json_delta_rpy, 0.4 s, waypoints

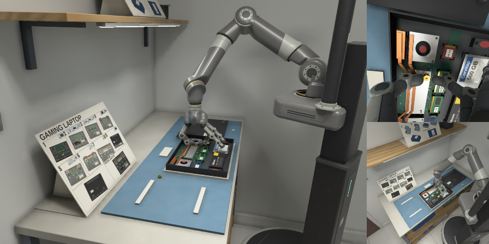R 445 313 43, -6 -4 -100, -82 -57 7, 17, tips 0 -22 158, 30 125 157, 0 19 160, -30 122 160. Base. Camera -390 1315 593, 64 -70 -32, -73 -68 2

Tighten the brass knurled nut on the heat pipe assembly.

{"arm": {"position": {"x": 0.0, "y": -0.1, "z": 0.1}, "rotation": {"roll": 0.0, "pitch": 0.0, "yaw": -0.2}, "grip": 0.05, "thumb": {"thumb_x": 0.0, "thumb_y": 1.3, "thumb_z": 0.3}, "index": {"index_x": 0.0, "index_y": 0.8, "index_z": 0.1}, "middle": {"middle_x": 0.0, "middle_y": -8.9, "middle_z": 0.3}, "ring": {"ring_x": 0.0, "ring_y": 3.7, "ring_z": -3.6}}}
